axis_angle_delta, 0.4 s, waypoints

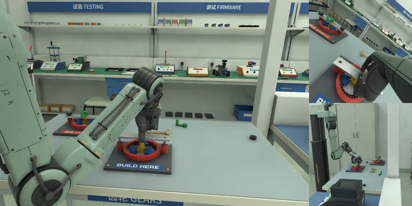R 457 -207 68, 0 5 -100, 100 -2 -1, 13, tips 23 34 129, 24 80 130, 8 54 76, -14 52 67. Base. Camera -249 -301 415, 96 8 -29, 8 -100 2

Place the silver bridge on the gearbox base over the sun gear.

position: 0.0 0.0 -0.5; rotation: -0.39 0.79 0.47 0.1; gripper: 0.0; thumb: 0.2 1.5 -0.7; index: 0.2 -1.4 -0.7; middle: 0.0 -0.1 0.1; ring: 0.0 -0.1 0.0
base: 0.0 0.0 0.0
